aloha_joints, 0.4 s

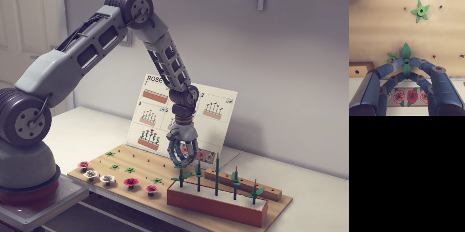R joints 11 53 97 0 30 -101, 807 -108 46, 0 0 -100, 0 100 0, 13, tips 19 -15 146, 18 14 146, -18 11 145, -18 -11 145. Torso joints 499. Base. Camera -416 -927 802, 76 53 -37, 57 -82 0
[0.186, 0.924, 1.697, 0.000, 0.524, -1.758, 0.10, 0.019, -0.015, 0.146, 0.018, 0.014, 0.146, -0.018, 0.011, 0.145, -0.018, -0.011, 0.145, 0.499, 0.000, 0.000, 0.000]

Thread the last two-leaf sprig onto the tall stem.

[0.271, 0.798, 1.765, 0.000, 0.579, -1.784, 0.00, 0.019, -0.012, 0.146, 0.018, 0.011, 0.145, -0.018, 0.010, 0.145, -0.018, -0.010, 0.145, 0.499, 0.000, 0.000, 0.000]
